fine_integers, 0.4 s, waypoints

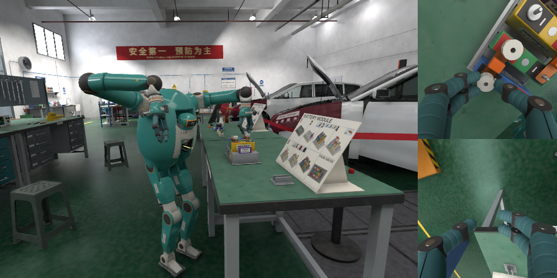R 395 -449 205, 28 -16 -95, -46 84 -28, 31, tips 0 -25 146, 12 24 147, -12 24 147. L 459 172 148, -1 -1 -100, -30 -95 1, 18, tips 0 18 145, 12 -18 147, -12 -17 147. Base. Camera 1101 -1073 378, -58 79 -19, 81 59 -3
39505,-44863,20514,-7544,27874,-3359,3142,0,-2486,14561,1152,2376,14659,-1152,2355,14663,45865,17205,14801,30980,-4750,-69,1806,0,1795,14501,1152,-1769,14653,-1152,-1674,14671,0,0,0

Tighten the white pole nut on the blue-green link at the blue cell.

39543,-44905,20585,-7513,27799,-3350,3127,0,-2464,14599,1152,2387,14654,-1152,2437,14660,45737,17283,14791,25368,-18436,87,314,0,1221,14289,1151,-1087,14444,-1151,-1066,14455,13,3,-4
